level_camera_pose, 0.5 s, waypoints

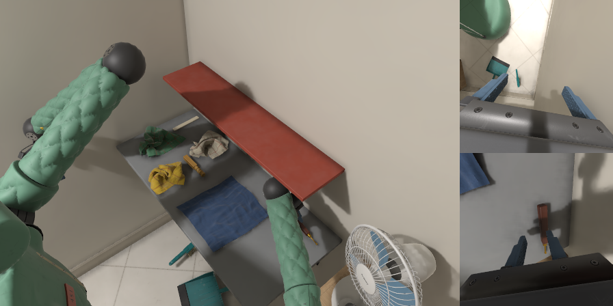R 240 1125 715, 41 91 -5, 76 -31 58, 40. L -689 1063 937, 0 100 0, -57 0 82, 110. Base. Camera 1164, 0 72 69, 100 0 0
R560781429541591495576469558040 L328766484500600500443500582110 B500500500

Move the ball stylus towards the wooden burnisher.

R566784433532592476581486557038
